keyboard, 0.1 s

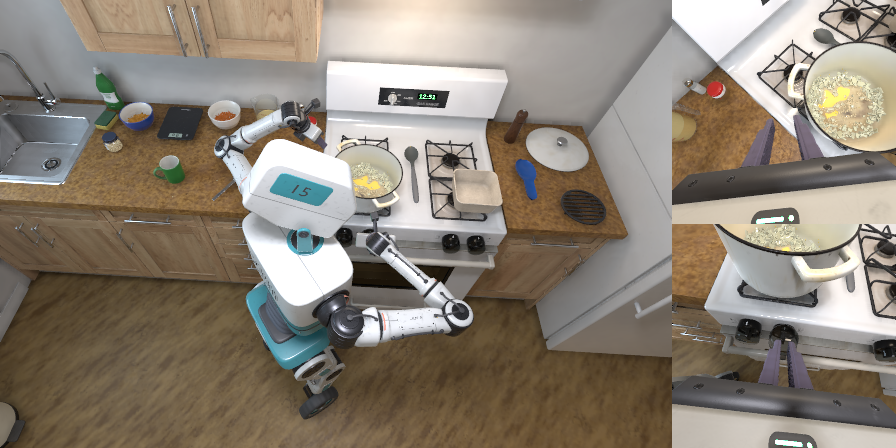R 161 1233 766, 3 80 60, 100 0 -6, 13. L -41 1085 1104, 34 87 37, 74 0 -68, 36. Base. Camera 2216, 2 83 56, 100 -2 0

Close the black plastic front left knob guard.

R> d1 f5 w5 i1
